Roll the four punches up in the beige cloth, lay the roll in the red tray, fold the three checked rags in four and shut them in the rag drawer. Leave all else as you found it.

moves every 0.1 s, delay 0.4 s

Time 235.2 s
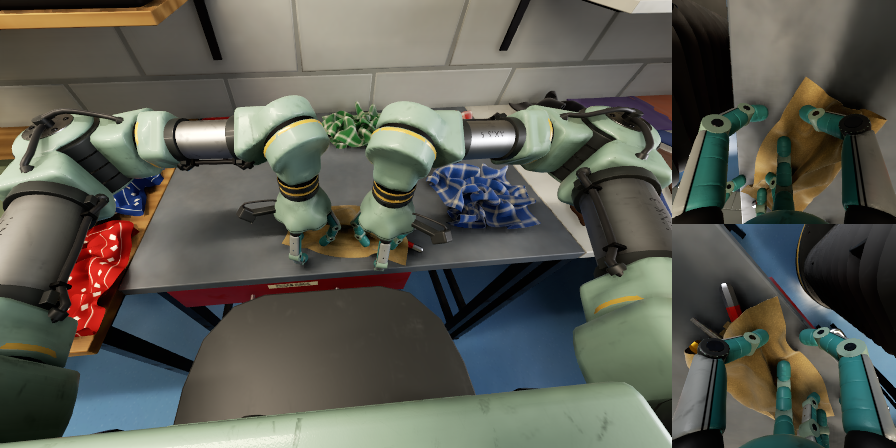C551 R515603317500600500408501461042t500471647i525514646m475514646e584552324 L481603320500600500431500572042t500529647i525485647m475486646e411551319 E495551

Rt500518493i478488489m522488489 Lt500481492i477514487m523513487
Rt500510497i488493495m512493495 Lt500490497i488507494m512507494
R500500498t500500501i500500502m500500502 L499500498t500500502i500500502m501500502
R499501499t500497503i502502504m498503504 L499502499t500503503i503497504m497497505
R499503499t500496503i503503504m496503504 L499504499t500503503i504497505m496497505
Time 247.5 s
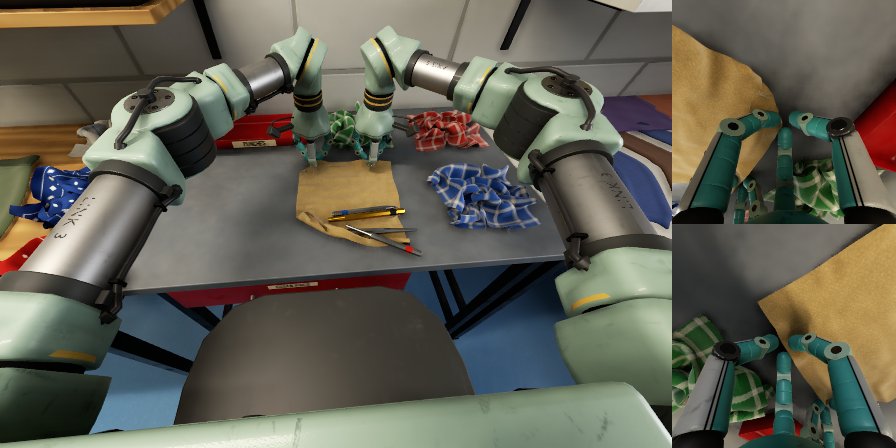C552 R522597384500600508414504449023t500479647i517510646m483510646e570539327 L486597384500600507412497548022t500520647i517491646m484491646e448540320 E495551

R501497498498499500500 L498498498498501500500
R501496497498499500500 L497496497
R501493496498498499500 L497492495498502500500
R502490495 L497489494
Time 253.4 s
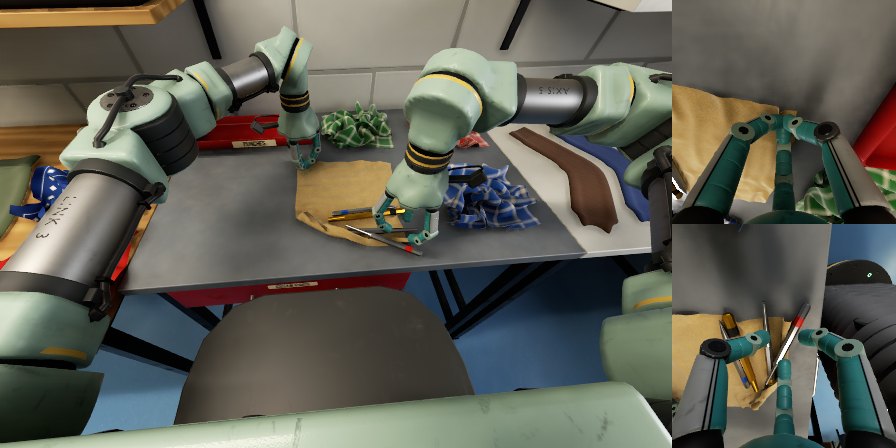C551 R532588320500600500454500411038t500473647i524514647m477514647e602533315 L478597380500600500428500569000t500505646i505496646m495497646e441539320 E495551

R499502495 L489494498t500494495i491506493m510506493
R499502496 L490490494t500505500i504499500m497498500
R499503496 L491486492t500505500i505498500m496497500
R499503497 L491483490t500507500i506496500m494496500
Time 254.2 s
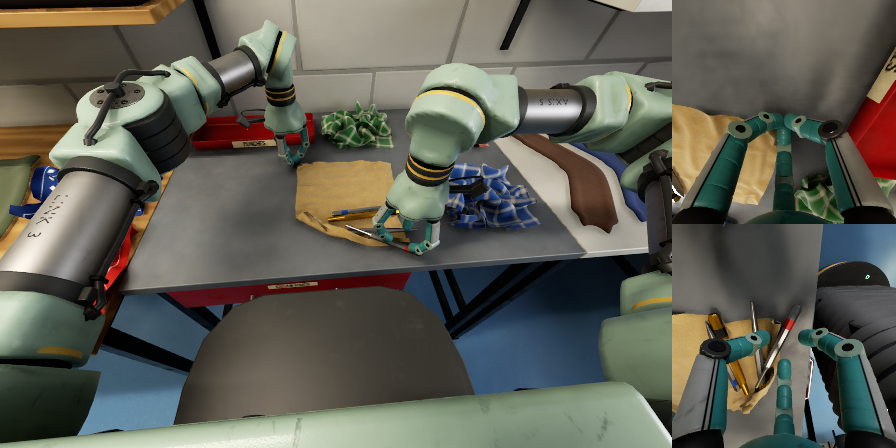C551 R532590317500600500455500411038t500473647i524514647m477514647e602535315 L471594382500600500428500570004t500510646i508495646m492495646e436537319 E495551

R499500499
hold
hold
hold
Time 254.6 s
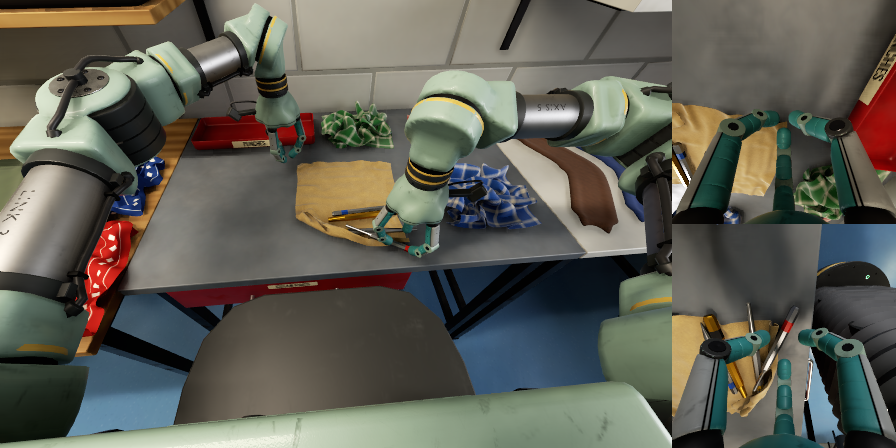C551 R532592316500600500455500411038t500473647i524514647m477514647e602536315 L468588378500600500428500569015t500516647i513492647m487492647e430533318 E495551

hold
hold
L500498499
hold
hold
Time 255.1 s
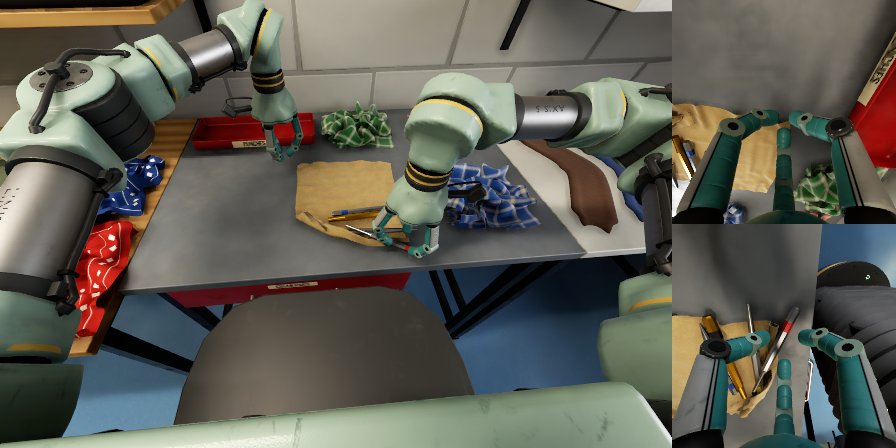C551 R532592316500600500455500411038t500473647i524514647m477514647e602536315 L468587377500600500428500569015t500516646i514493647m487492647e430532318 E495551

hold
R505501497500498500500i499499500m500499500
R509504495500496499500
R513506493499495499500
R512506493499495500500t500501499i498499499m502499499
R510505495t500501500i499500500m501500500
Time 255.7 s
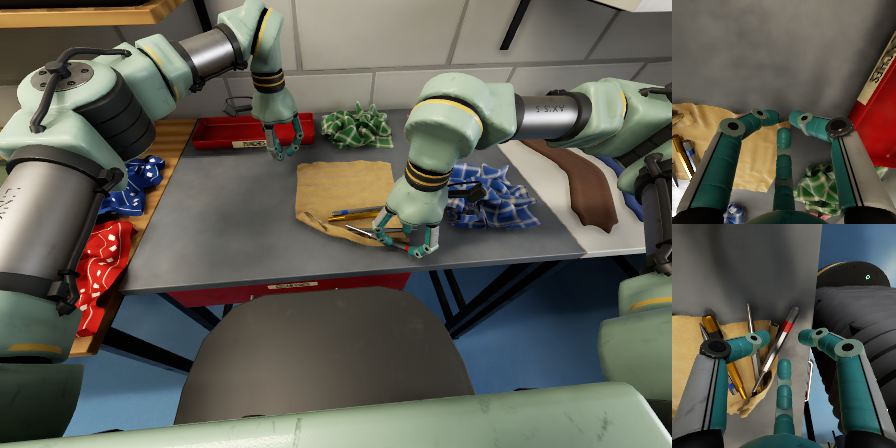C551 R532592316500600500455500411038t500473647i524514647m477514647e602536315 L468587377500600500428500569015t500516646i514493647m487492647e430532318 E495551

R507505496500497500500
R504505497
R501505498
R500505499
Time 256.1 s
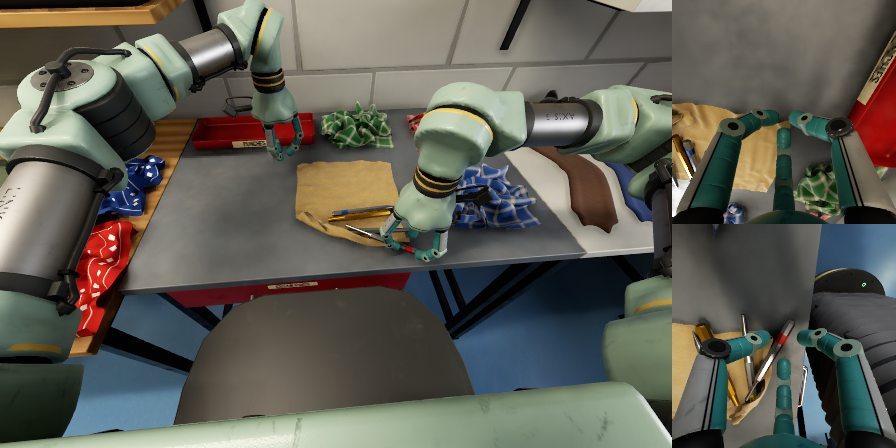C551 R536594314500600499460499408035t500474646i522513647m478513646e606537312 L468587377500600500428500569015t500516646i514493647m487492647e430532318 E495551

R499504499
R499504499
R499503499
R499502499
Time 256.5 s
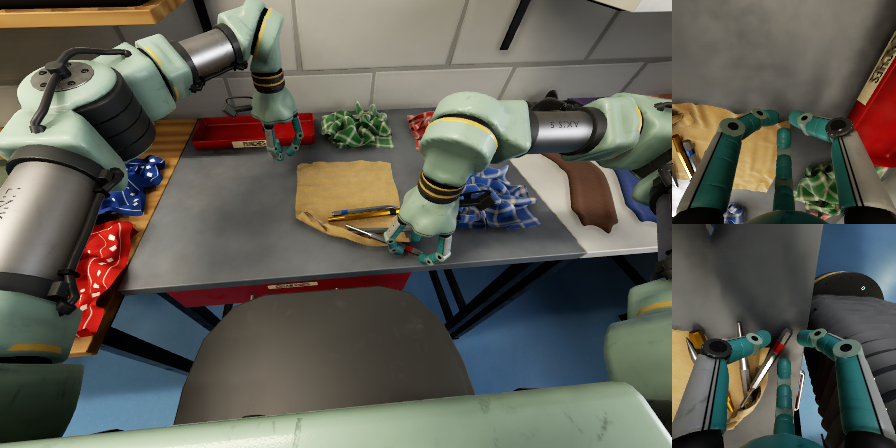C551 R537596314500600500461500408035t500474647i522513647m478513647e607538312 L468587377500600500428500569015t500516646i514493647m487492647e430532318 E495551

hold
hold
hold
hold
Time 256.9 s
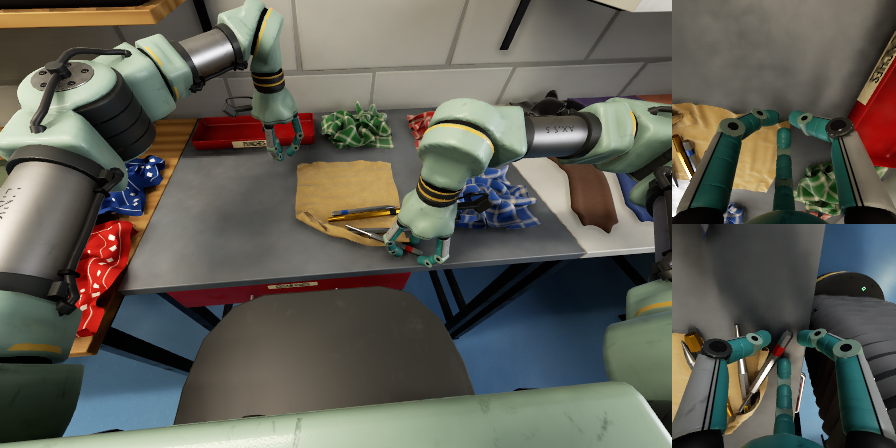C551 R537598314500600499461500408035t500474647i522513647m478513647e607539312 L468587377500600500428500569015t500516646i514493647m487492647e430532318 E495551

R500500499
hold
R500501499
hold
R499501499i501500500
Rt500504500i497498500m504498500
Rt500505498i493496497m507496497
Rt500511496i485491494m514492494
R500500499t500515493i480489489m519489490
Rt500512495i485491492
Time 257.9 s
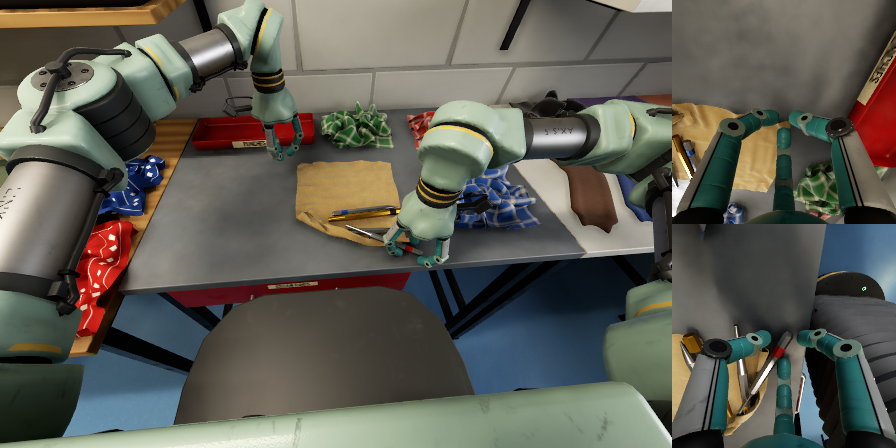C551 R537598314500600500461500408035t500475647i522513647m478513647e607540312 L468587377500600500428500569015t500516646i514493647m487492647e430532318 E495551

R500499499i492494496m509494496
R499500499t500507498i498496500m502496500
Rt500505499i501498501m499498501
Rt500503500i503499502m497499502
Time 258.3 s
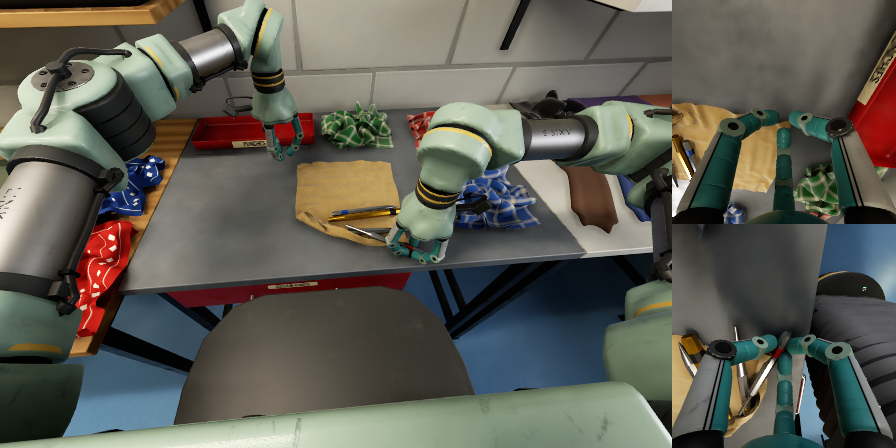C551 R537599314500600499462500408007t500483644i506506640m493506640e607540312 L468587377500600500428500569015t500516646i514493647m487492647e430532318 E495551

Rt500502500i504500502m495500502
Rt500503500i503499502m497499502
R500500499t500508497i496495498m504495498
Rt500513495i490492494m510491494
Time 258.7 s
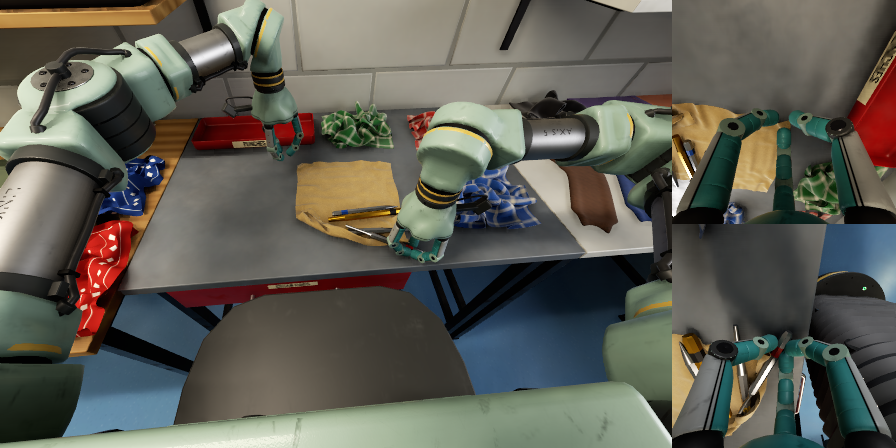C551 R537598314500600500461500408008t500483645i507506642m493507642e607540312 L468587377500600500428500569015t500516646i514493647m487492647e430532318 E495551

R500501498t500514494i489492493m511491493
Ri490492494
hold
hold
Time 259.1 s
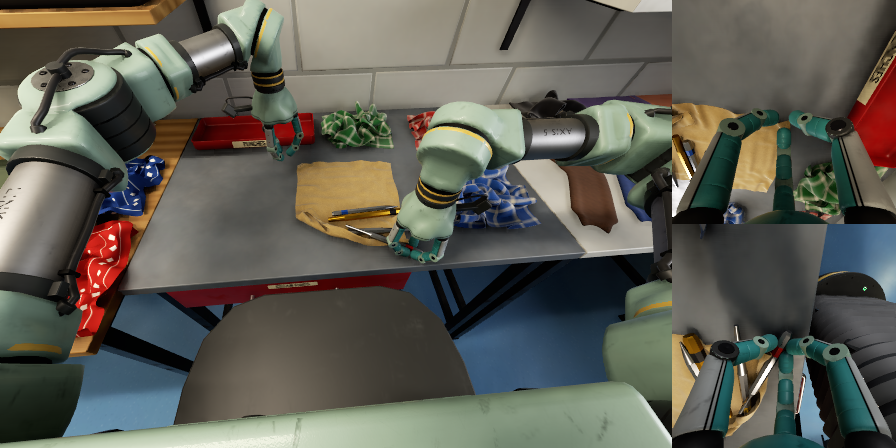C551 R537598314500600500461500408008t500483645i507506642m493507643e607540312 L468587377500600500428500569015t500516646i514493647m487492647e430532318 E495551

R499500499t500514494
hold
R499501499
hold
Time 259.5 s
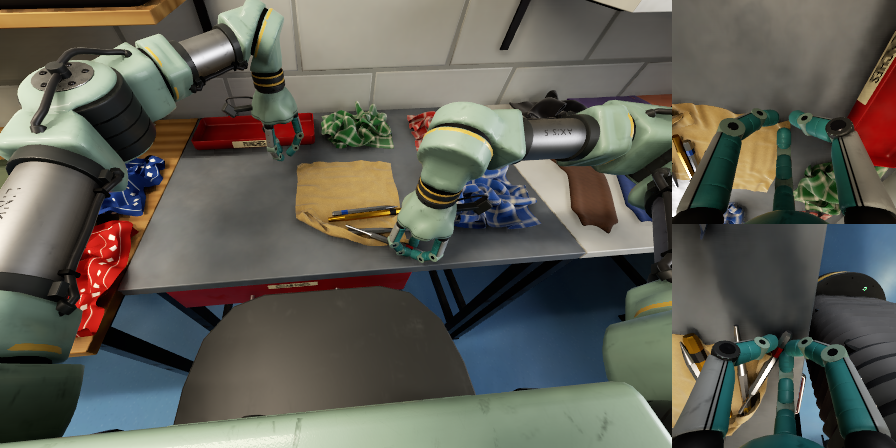C551 R537598314500600500461500408006t500484646i506506642m494507642e607540312 L468587377500600500428500569015t500516646i514493647m487492647e430532318 E495551

hold
R499498498
R499496498
R499494498500501500500
R499493499t500514493i490491493m509491494
R500491499
R500490499m510491493
R500489500t500514493
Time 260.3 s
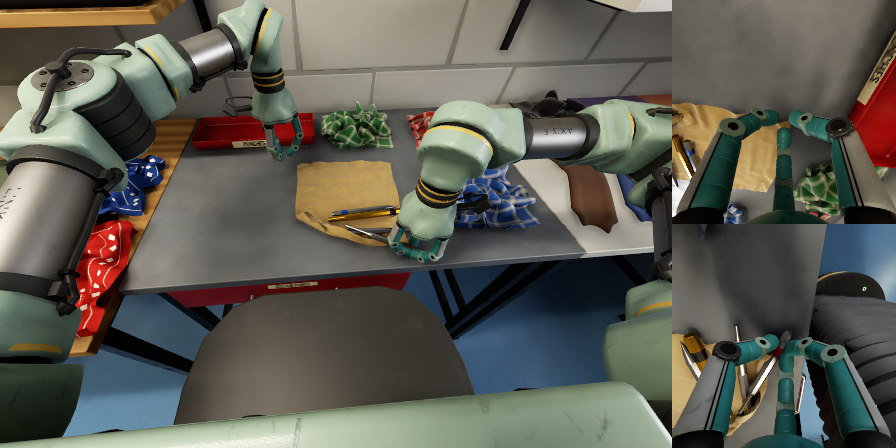C551 R537598314500600500461500408006t500485646i506507643m494507642e607539312 L468587377500600500428500569015t500516646i514493647m487492647e430532318 E495551

R499487500
R499485502
R499484503
R499486505i489490492
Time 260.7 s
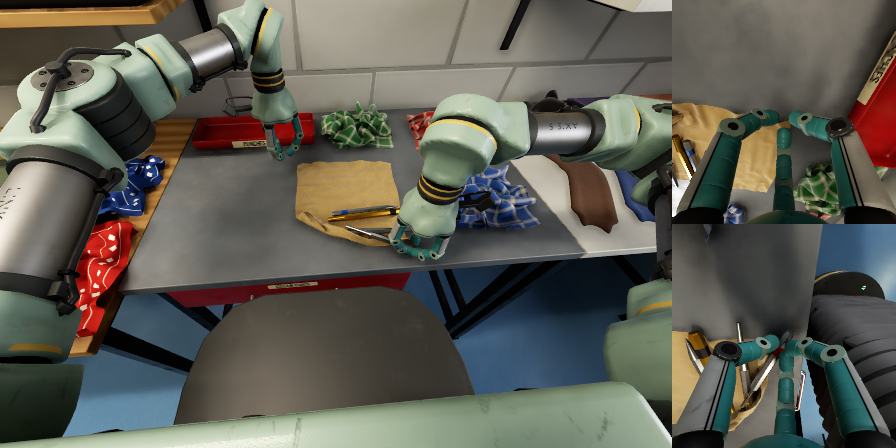C551 R537596314500600500461500408006t500485646i506507643m494507643e607538312 L468587377500600500428500569015t500516646i514493647m487492647e430532318 E495551

R499488506
R497491510500499500500
R495494514500498500500
R492496521500495500500
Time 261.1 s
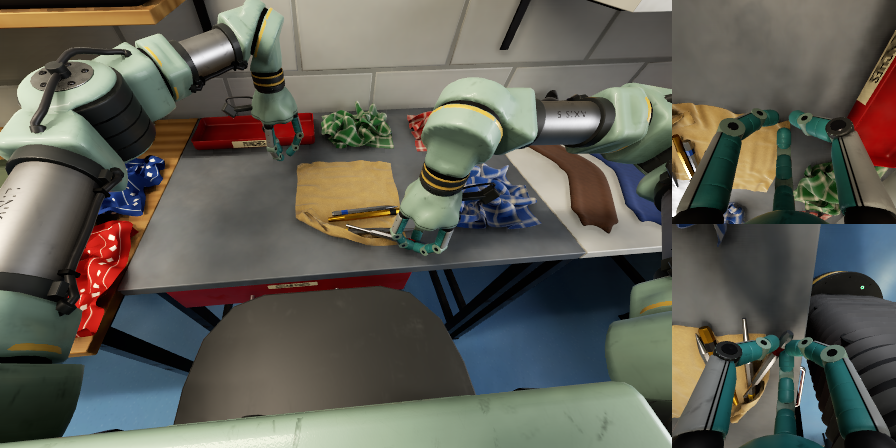C551 R537591315500600500461500408006t500485646i506507643m494507643e607535311 L468587377500600500428500569015t500516646i514493647m487492647e430532318 E495551

R488497527501493500500
R485497533501491500500
R483498536501490500500
R482498538500490500500
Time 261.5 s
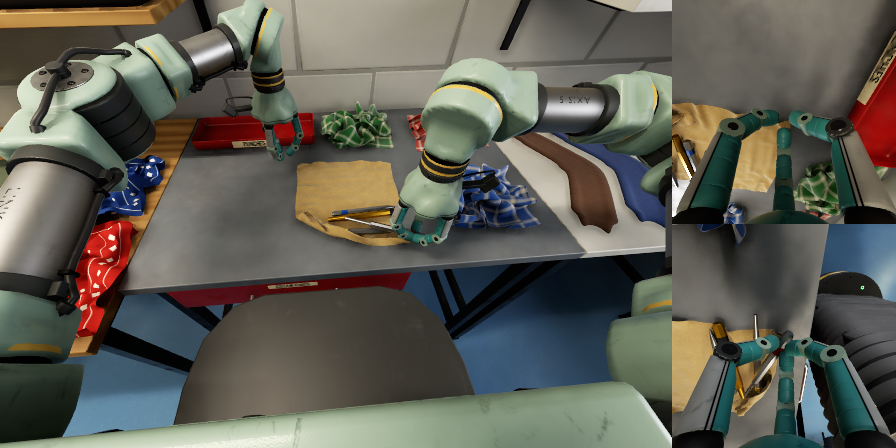C551 R536589319500600499462500408006t500485646i506507643m494507643e605533312 L468587377500600500428500569015t500516646i514493647m487492647e430532318 E495551

R482498538501489501500
R484498536501490501500
R486498533501490500500
R489499529501492500500
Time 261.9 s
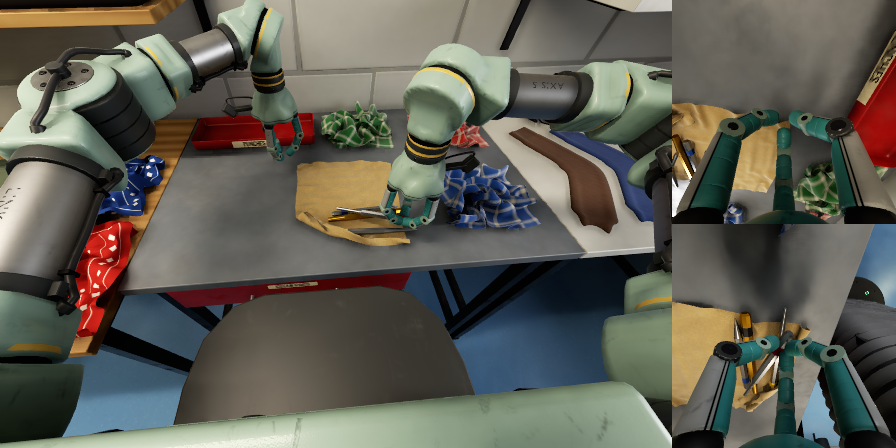C551 R532589329501600500471500404006t500485646i506507643m494507643e599532316 L468587377500600500428500569015t500516646i514493647m487492647e430532318 E495551

R490499526501492500500
R491500524501493500500
R492501522500493500500
R493503521500494500500
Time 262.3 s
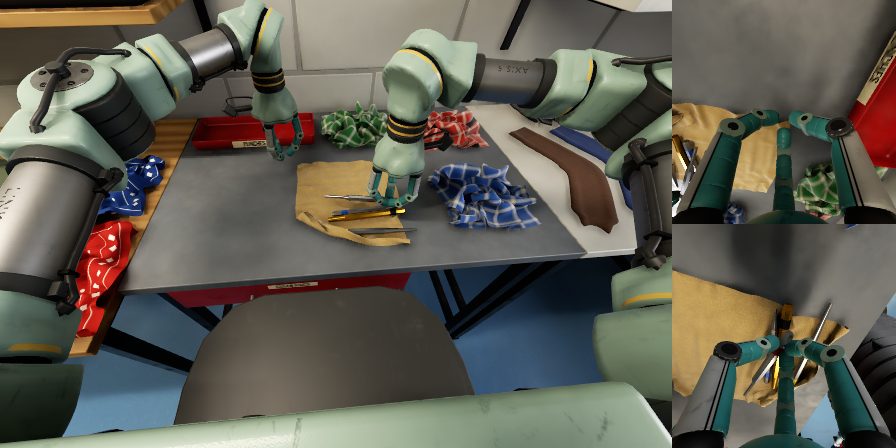C551 R527589341500600499483500402006t500485646i505507643m494507643e592531319 L468587377500600500428500569015t500516646i514493647m487492647e430532318 E495551

R494504520500494500500
R494505518501494500500
R495505517501494500500
R496506516501494501500
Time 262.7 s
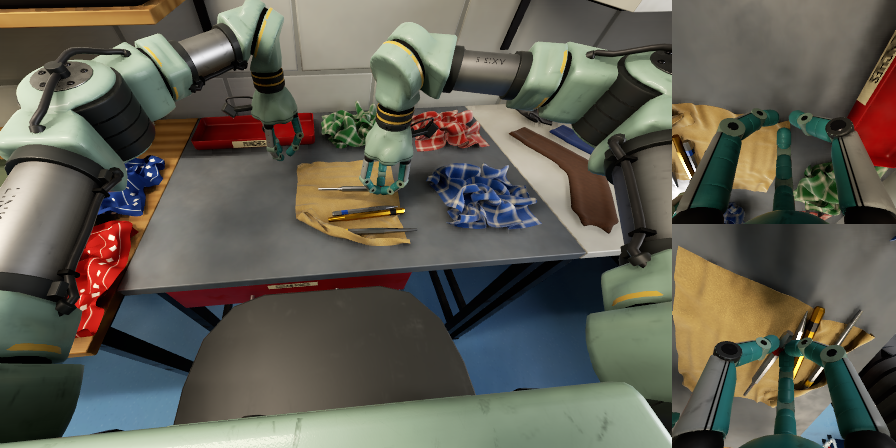C551 R524589350501600500491500400006t500485646i505507643m494507643e587530321 L468587377500600500428500569015t500516646i514493647m487492647e430532318 E495551

R497506514500495501500
R498504509
R499501505501498500500
R499499501
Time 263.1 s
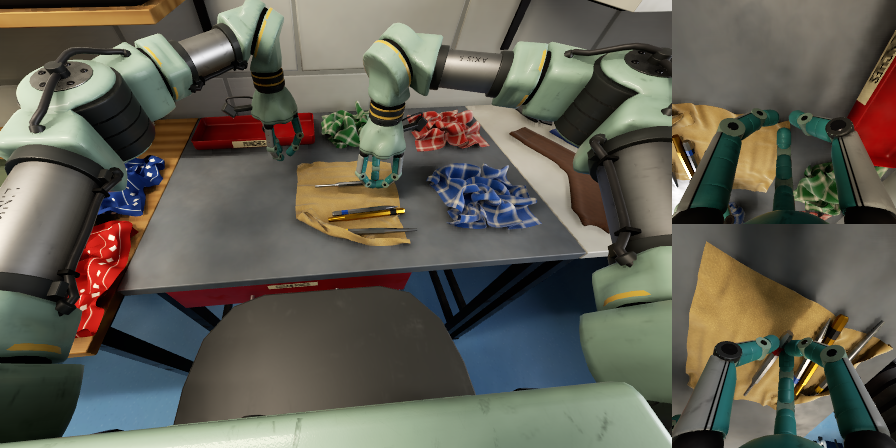C551 R522591356501600500498500400006t500485646i505507643m494507643e584531323 L468587377500600500428500569015t500516646i514493647m487492647e430532317 E495551

hold
hold
hold
R499500499
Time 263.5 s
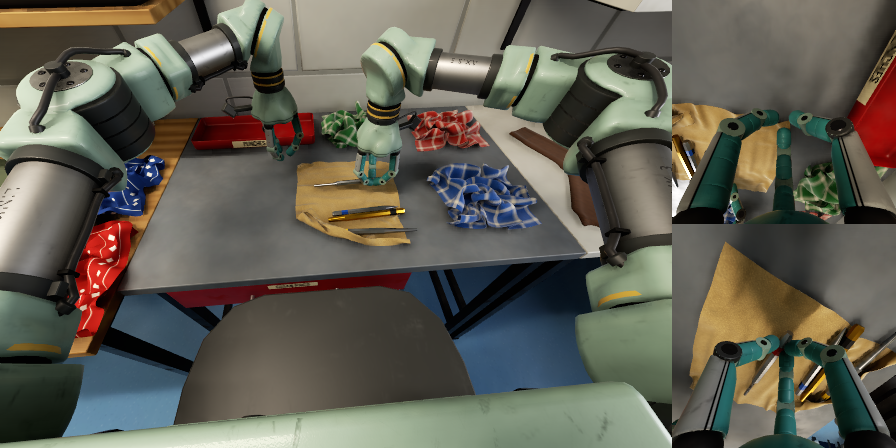C552 R522593359500600500501500400006t500485646i505507643m494507643e582532323 L468587377500600500428500569015t500516646i514493647m487492647e430532317 E495551

R499503499
R499505499
R500505499
R500505499499500500500
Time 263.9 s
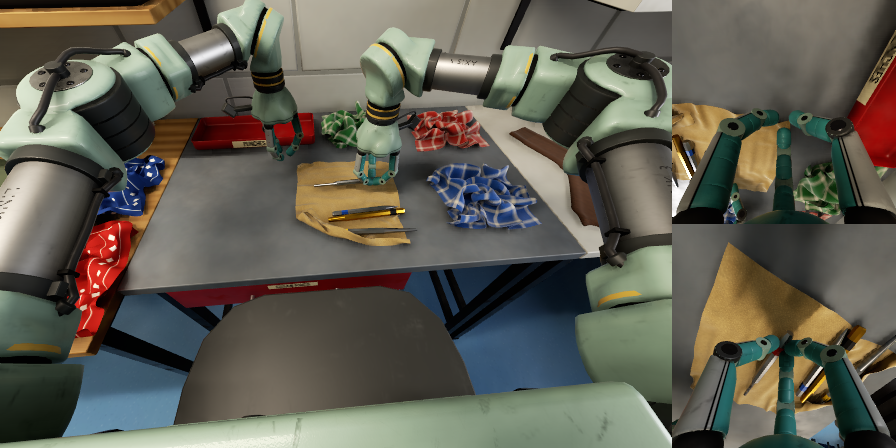C551 R522593360500600500502500400006t500485646i505507643m494507643e582532323 L468587377500600500428500569015t500516646i514493647m487492647e430532317 E495551

R500504499
R500504499
R500503499
R500502499
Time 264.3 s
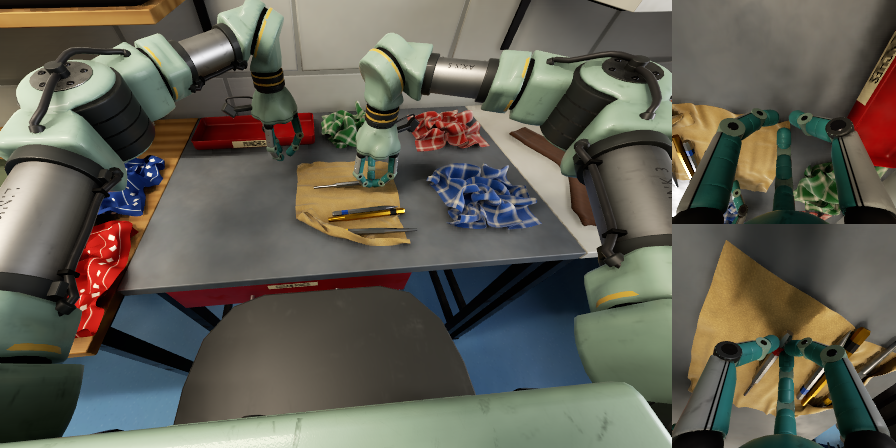C551 R522595360500600500502500400006t500485646i505507643m494507643e582533323 L468587377500600500428500569015t500516646i514493647m487492647e430532317 E495551

R500502499
hold
R500501499
hold
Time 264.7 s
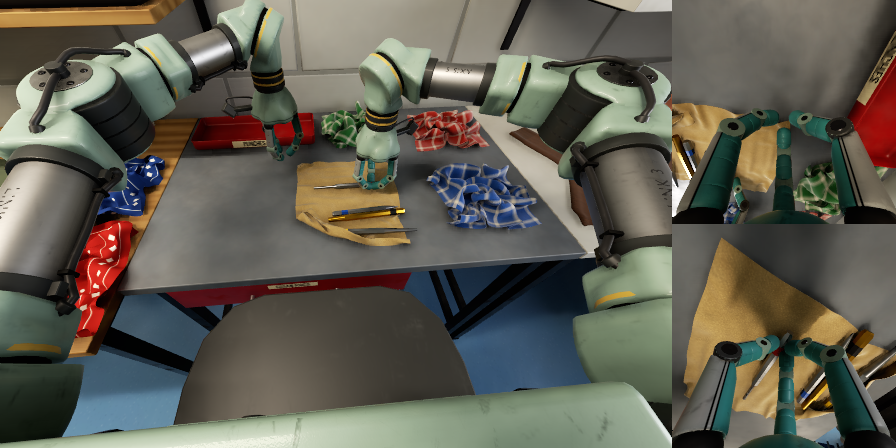C551 R522597360500600499502499400006t500485646i506507643m494507643e582534324 L468587377500600500428500569015t500516646i514493647m487492647e430532318 E495551

hold
hold
hold
Rt500510495i494493495m506493495
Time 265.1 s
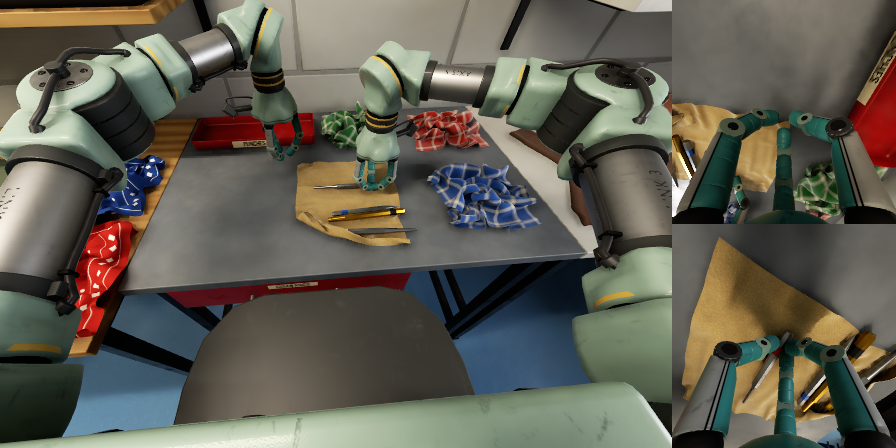C551 R522598360500600499502499400006t500485646i506507643m494507643e582535324 L468587377500600500428500569015t500516646i514493647m487492647e430532318 E495551

R499499499501500500500t500501499i504499500m496499501
R499498499t500496501i511503503m490502503
Rt500490501i515505503m485505503
R500497498t500494501i511504503m489504503
R500494498t500493500i509504501m491504501
R500489497
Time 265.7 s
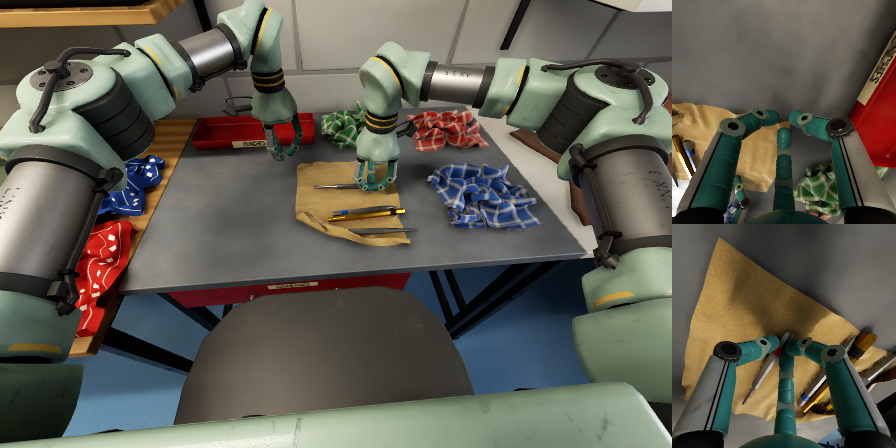C551 R522598360500600500502500400010t500484646i509507644m491507644e582535324 L468587377500600500428500569015t500516646i514493647m487492647e430532318 E495551

R500484496i503502500
R500481495m498501500
R500481493t500499500
R500483491
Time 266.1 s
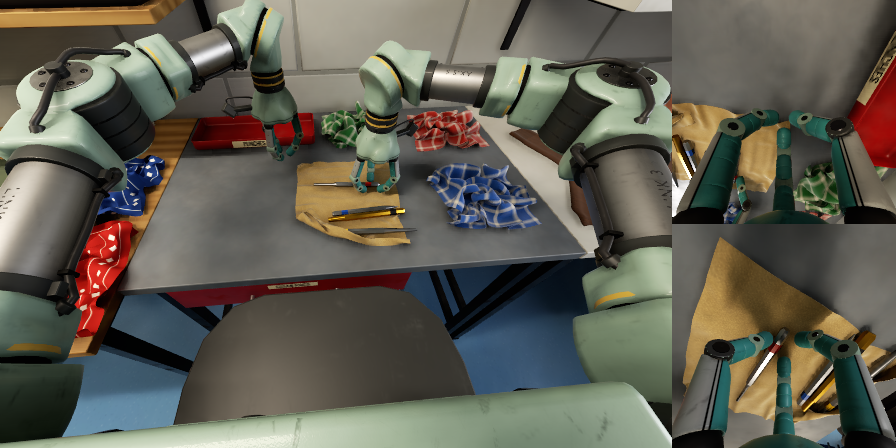C551 R522596360500600500502500400033t500475646i521512646m479512646e582534323 L468587377500600500428500569015t500516646i514493647m487492647e430532318 E495551

R500487485
R500492479
R500494468
R500496460
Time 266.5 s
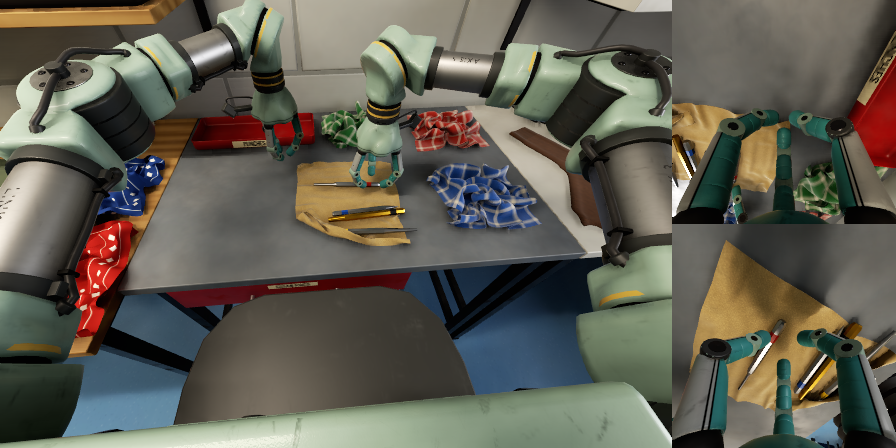C551 R522591358500600500502500400036t500474646i522513646m477513646e583530323 L468587377500600500428500569015t500516646i514493647m487492647e430532318 E495551

R499496453
R499497450
R499497453
R499499458
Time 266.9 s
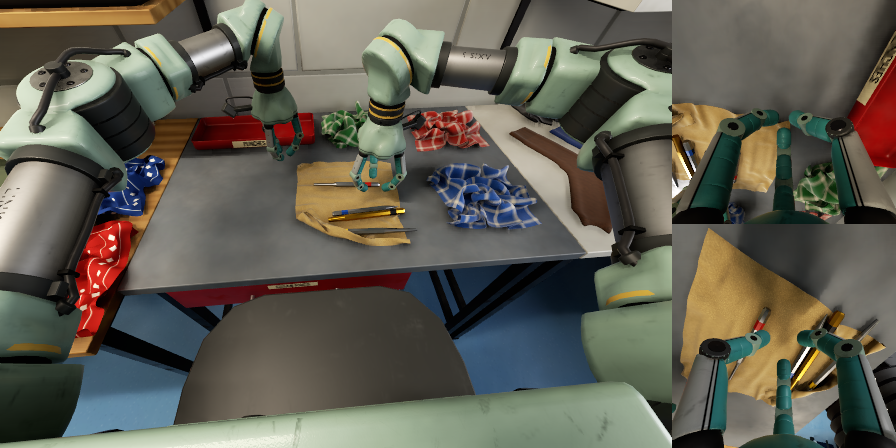C551 R522589349500600501502501400037t500473646i522513646m477513646e587529321 L468587377500600500428500569015t500516646i514493647m487492647e430532318 E495551

R499501466
R499504472
R499508478
R498510483
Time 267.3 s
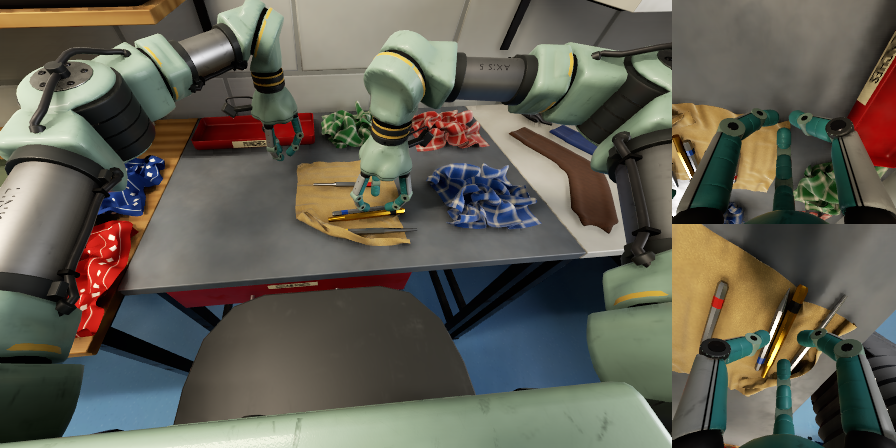C551 R522588334500600501502501400037t500473646i522513646m477513646e590530320 L468587377500600500428500569015t500516646i514493647m487492647e430532318 E495551

R499508489
hold
hold
hold
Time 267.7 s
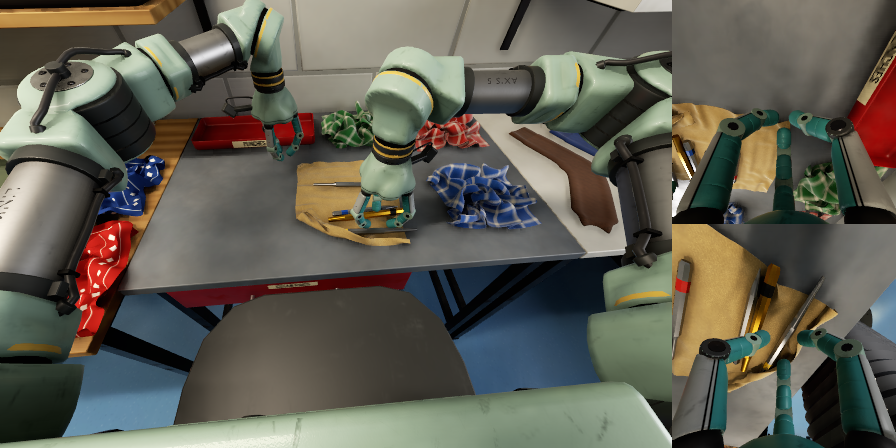C551 R521591326500600500502500400037t500473646i522513646m477513646e591532320 L468587377500600500428500569015t500516646i514493647m487492647e430532318 E495551

R499499499
hold
R498500499t500502499i497498499m503499499
R497503499t500505498i493496497m507496497
R496505499t500501500i498499500m502499500
R496506499t500505499i494496498m506496498
R497506499t500499501i501501501m499501501
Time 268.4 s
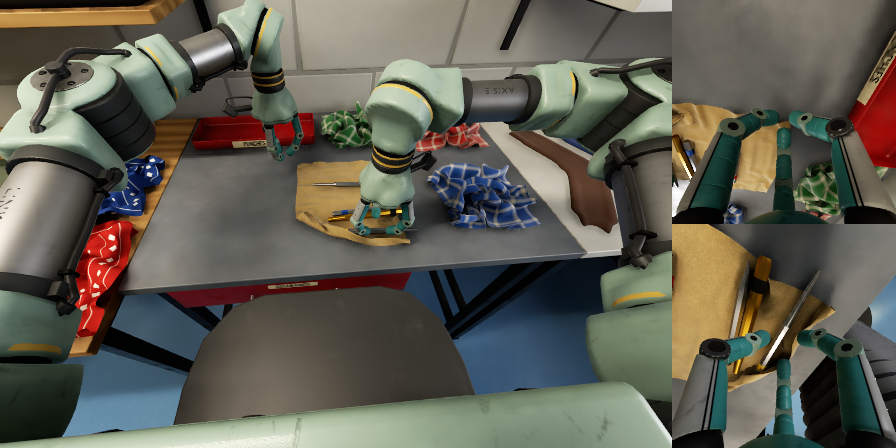C551 R521592325500600500502500400037t500473646i522513646m477513646e591533320 L468587377500600500428500569015t500516646i514493647m487492647e430532318 E495551

R497505499t500504499i495497498m506497498
R498505499t500498501i504503502m496502502
R499504499
R500504499i505503502
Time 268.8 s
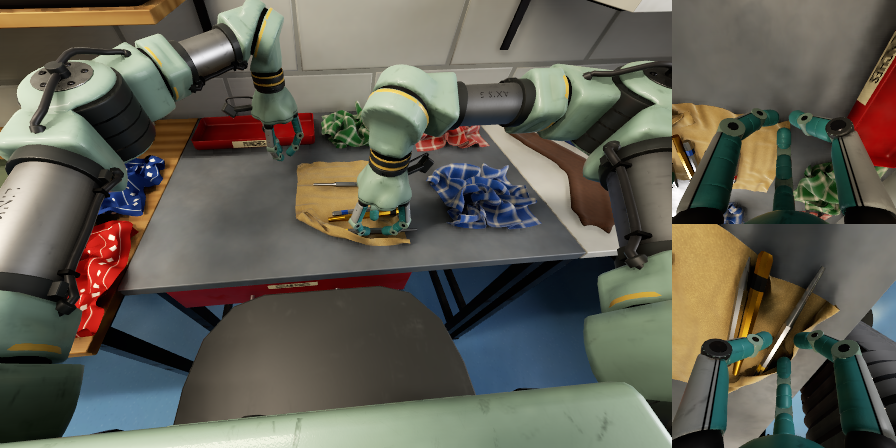C551 R520594325500600500502500400026t500478645i517510645m482510645e590534321 L468587377500600500428500569015t500516646i514493647m487492647e430532318 E495551

R500504498
R500504499
R500503499
R500502499
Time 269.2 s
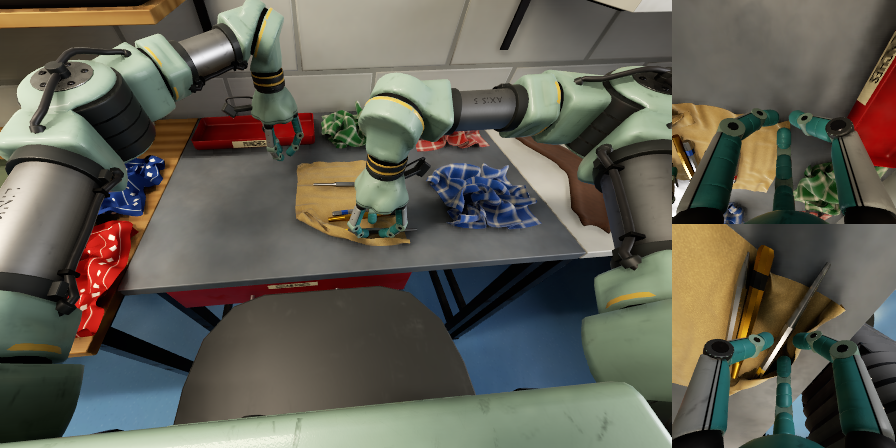C551 R519596325500600500502500400030t500477646i519512646m480511646e589535321 L468587377500600500428500569015t500516646i514493647m487492647e430532318 E495551

hold
hold
hold
R499499499t500503500i496498500m504498500
